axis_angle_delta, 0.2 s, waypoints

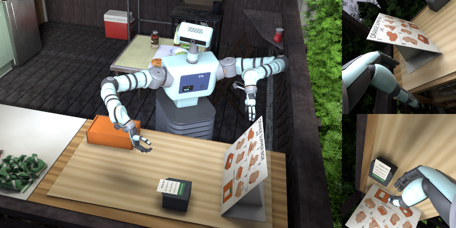R 618 -425 215, 76 65 0, 0 -1 -100, 21, tips 13 23 104, 18 57 105, 4 56 105. L 477 158 189, 9 -2 -100, -97 23 -9, 81, tips 12 10 103, 17 -88 105, 4 -89 105. Base. Camera 1846 -777 1263, -78 28 -56, 32 95 4

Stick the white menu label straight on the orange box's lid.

right position: 0.2 0.0 -2.8; rotation: 0.56 0.82 0.09 0.5; gripper: 2.2; thumb: 0.0 0.0 0.1; middle: 0.0 0.0 0.0
left position: 0.2 0.0 -2.7; rotation: -0.08 1.00 -0.01 0.7; thumb: 0.0 0.0 0.0; index: 0.0 -0.1 0.0; middle: 0.0 0.1 0.0
